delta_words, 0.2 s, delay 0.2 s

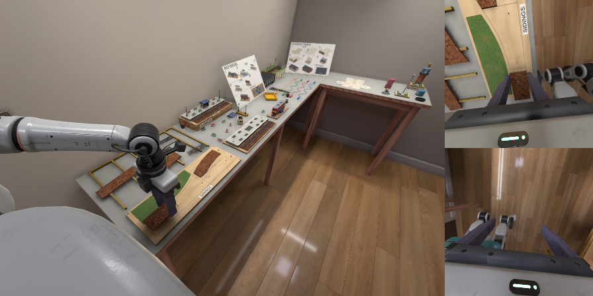R 385 178 -32, 0 100 0, 80 0 -60, 128. L -174 500 327, 0 100 -1, 79 0 -61, 47. Base. Head 37 39. Camera 554, 0 63 78, 100 0 0

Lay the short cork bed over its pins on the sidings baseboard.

R right 0 L down 13 away 1 tipaway 0 close 6 B500500500 E500500
